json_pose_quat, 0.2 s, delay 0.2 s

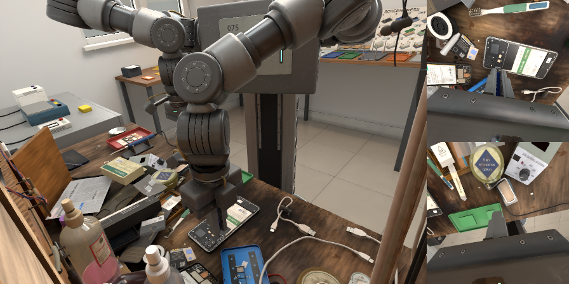R 367 -140 92, 0 0 -100, -42 -91 0, 0. L 589 31 43, 0 0 -100, -90 43 0, 8. Base. Camera 915 199 425, -80 -38 -47, -37 92 -11
{"right": {"position": [0.367, -0.140, 0.092], "rotation": [0.001, 0.976, -0.216, 0.001], "gripper": 0.000}, "left": {"position": [0.589, 0.031, 0.043], "rotation": [0.001, -0.533, 0.846, 0.000], "gripper": 0.008}, "base": [0.000, 0.000, 0.000]}

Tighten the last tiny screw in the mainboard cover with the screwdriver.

{"left": {"position": [0.589, 0.031, 0.040], "rotation": [0.001, -0.432, 0.902, 0.000], "gripper": 0.000}}
